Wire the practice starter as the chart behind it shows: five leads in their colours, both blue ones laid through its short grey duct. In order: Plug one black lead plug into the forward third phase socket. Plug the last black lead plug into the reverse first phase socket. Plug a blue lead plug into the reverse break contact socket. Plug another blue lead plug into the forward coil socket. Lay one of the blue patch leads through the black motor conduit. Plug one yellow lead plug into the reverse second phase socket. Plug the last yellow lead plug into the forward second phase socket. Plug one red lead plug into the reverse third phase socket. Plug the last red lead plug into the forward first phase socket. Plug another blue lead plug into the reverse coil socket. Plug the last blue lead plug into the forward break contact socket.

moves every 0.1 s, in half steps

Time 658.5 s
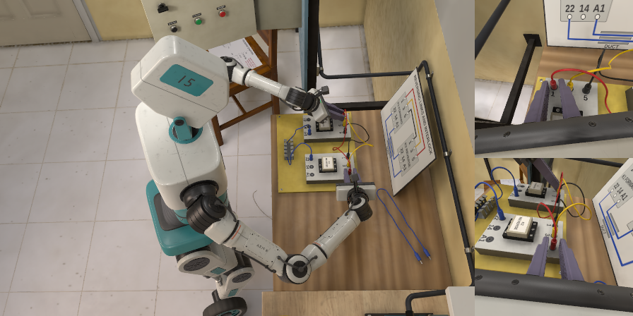C557 R559910495502554584600500498021e502865388 L560910558568571517524500403021e449861583

hold
hold
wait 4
R500502500 L500502500
hold
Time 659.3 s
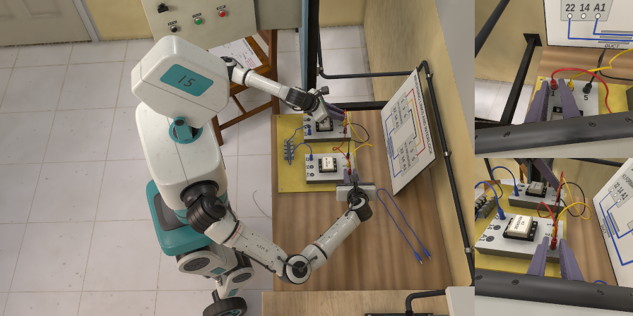C557 R559910495501554584600500498021e502865388 L560911558568571517524500403021e448861584

hold
hold
R499492491 L496494498
R499480481 L490488497
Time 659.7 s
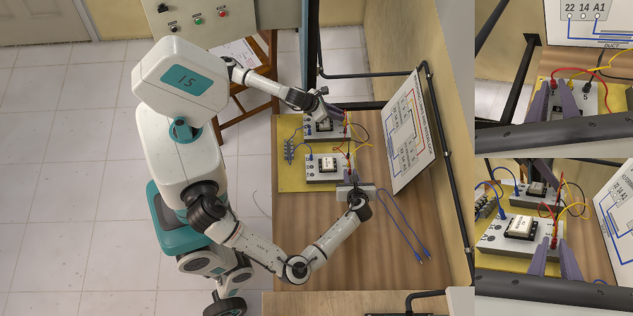C557 R559909493501554584600501498021e502865387 L559910557568571517524500403021e448861584

R500460466 L483476497
R501440457496500498500 L478464497
R511436450484498492500 L476452495
R520444446471496484500 L476446495
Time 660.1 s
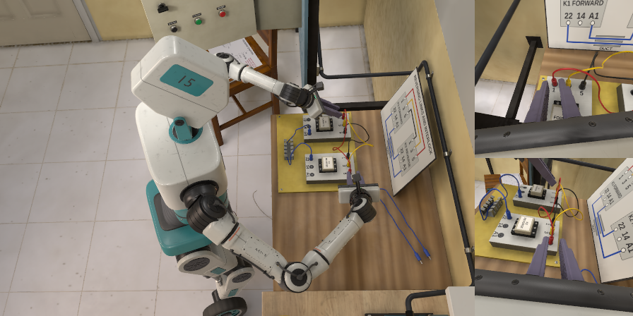C557 R560897483504561579600495499021e502858380 L554901556568571517524500403021e446858587

R532464442453494477500 L479444495e497474517
R541484438438490473500 L480444497
R548496437430488472500 L481444494
R550502433427486474500 L481444494
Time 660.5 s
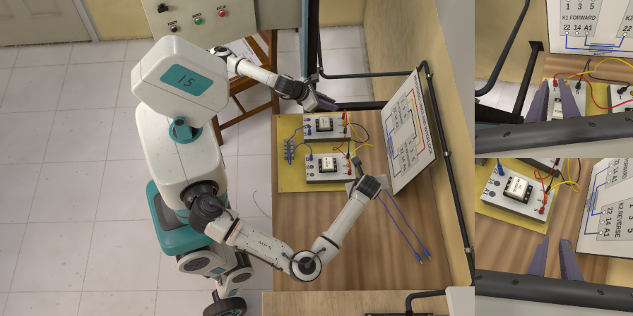C557 R570893470515588545596477513021e510844382 L550888555568571517524499403021e446853590

R551504431423484477500 L478442494
R550506429423482482500 L477444492
R550510429422482488500 L475444493
R548512430422482492500 L472448493
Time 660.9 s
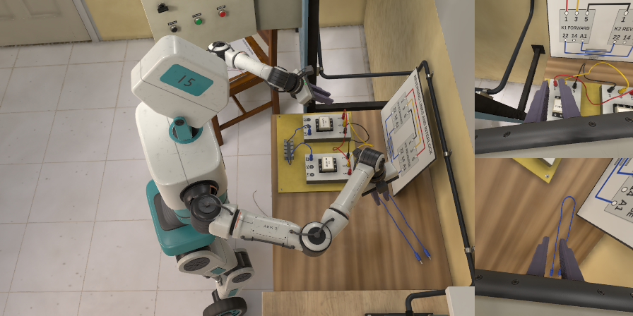C557 R581895454525597492590481539021e518834398 L544876553568571517524500403021e446849592

R541510438428484496500 L474454492
R534510448439486498500 L477460492
R524508465456490500500 L484472495
R515506479474494502500 L490484497
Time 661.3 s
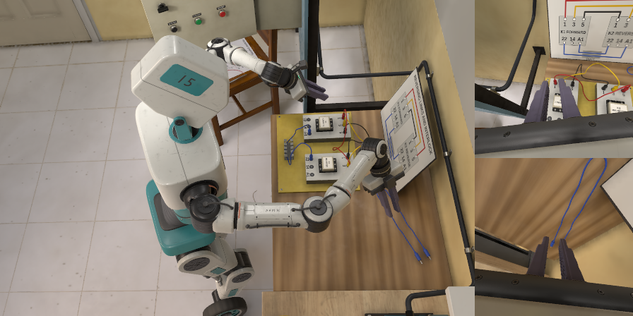C557 R588896444528586456586498551021e520831416 L540868552568571517524500403021e446846593

R506504491488496501500 L494494499
hold
hold
hold
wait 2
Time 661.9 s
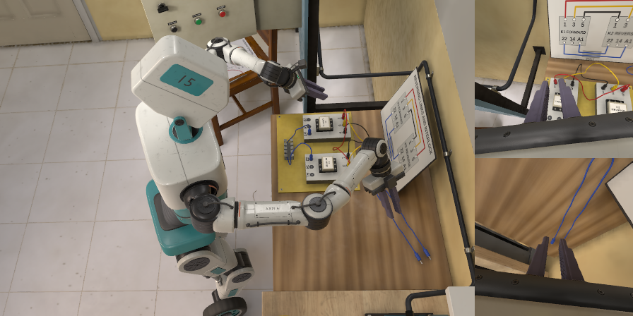C557 R589896443529584454585500553021e520831418 L539868552568571517524500403021e446845593

B504500496
B516500484
B532499469
R506506498500502500500 L508504497 B544498458
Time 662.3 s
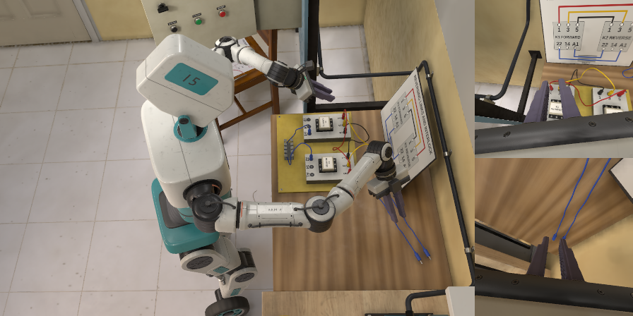C557 R593896437527584453587499549021e524831415 L549867548569571513520499402021e459845593

R505506496 B547498455
B541499461
B528499473
B512500488
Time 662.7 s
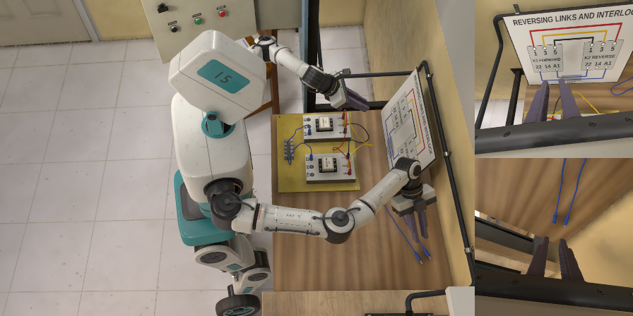C557 R606897420520584450593500537021e534831406 L576868535569572505508500400021e490845591

R497496502 L494496502
hold
L500500503
hold
